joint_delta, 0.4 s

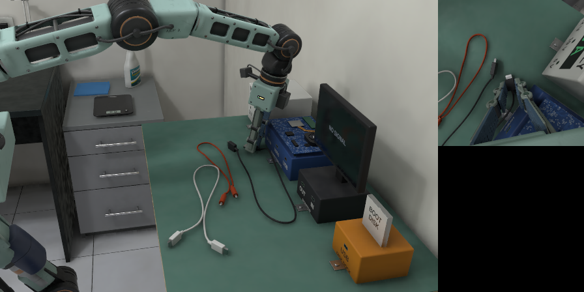R joints 3 71 16 38 -6 80 -130, 680 64 23, -15 15 -98, 72 70 -1, 20. Torso joints 364. Base. Camera 272 -929 587, 26 84 -47, 96 -30 1

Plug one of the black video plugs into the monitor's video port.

R508479500514508506519491 B500500500
